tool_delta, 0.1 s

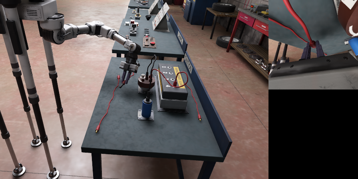R -24 653 1139, -24 85 -47, 88 -1 -47, 18. Base. Camera 1502, 3 53 85, 100 -6 0

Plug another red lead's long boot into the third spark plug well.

R511495483508513514482 B500500500
